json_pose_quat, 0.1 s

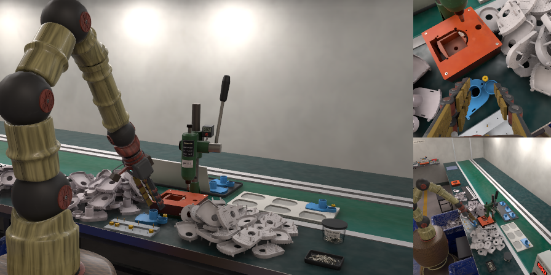R 544 18 82, 46 -16 -87, -42 -90 -6, 44. Base. Camera -725 -763 596, 89 42 -20, 43 -90 3
{"arm": {"position": [0.544, 0.018, 0.082], "rotation": [0.024, 0.943, -0.219, 0.251], "gripper": 0.044}, "base": [0.000, 0.000, 0.000]}

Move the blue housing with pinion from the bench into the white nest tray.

{"arm": {"position": [0.529, 0.029, 0.087], "rotation": [0.017, 0.946, -0.112, 0.304]}}
